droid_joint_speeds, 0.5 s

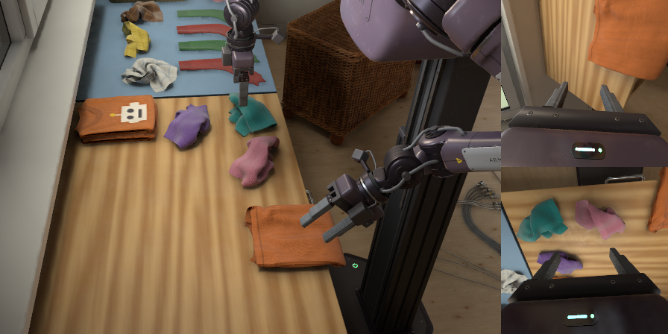R joints 71 61 -102 124 -71 -24 150, 317 -220 961, 0 -1 -100, 0 100 -1, 96. L joints -55 47 -39 125 49 -17 112, 218 218 907, 71 0 -71, -71 0 -71, 62. Torso joints 890. Base. Camera 483 954 1717, -13 -75 -65, -99 14 3

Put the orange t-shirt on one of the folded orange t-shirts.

[0.00, -0.03, 0.00, -0.03, -0.01, 0.01, 0.01, 0.13, 0.01, 0.01, 0.01, 0.00, -0.02, -0.02, 0.02, 0.43, 0.000, -0.170, -0.167, -0.023]
